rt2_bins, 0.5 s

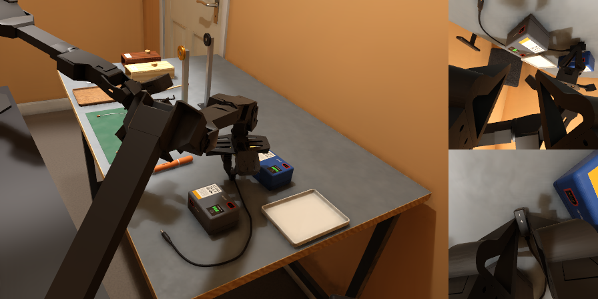R 559 -158 27, 8 15 -99, 91 -42 1, 13. L 395 -152 136, 37 -69 -62, 89 46 1, 36. Camera 94 -687 542, 53 65 -54, 81 -59 9

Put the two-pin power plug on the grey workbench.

0 128 128 127 127 128 127 132 128 128 128 128 128 128 115
